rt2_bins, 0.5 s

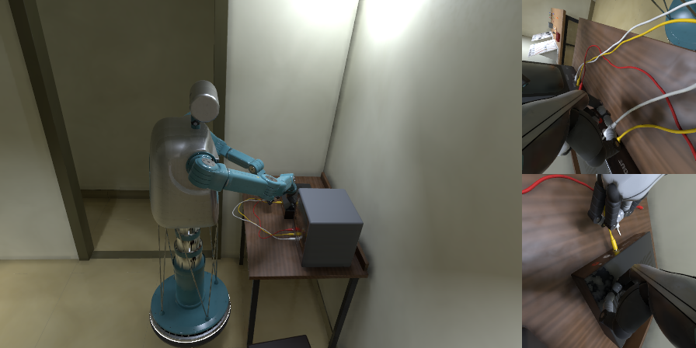R 586 4 62, 42 -41 -81, 16 91 -38, 0, tips 17 39 106, 20 48 107, 7 45 63. L 480 116 54, 55 20 -81, 3 97 26, 1, tips 17 -35 107, 21 -55 108, 7 -45 63. Base. Camera -92 -1327 1149, 28 81 -51, 96 -27 8

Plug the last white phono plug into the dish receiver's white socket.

0 128 128 128 128 128 128 254 128 128 128 128 128 128 128 128 128 140 109 106 134 165 111 255 129 126 126 128 130 126 128 128 128 128 128 128
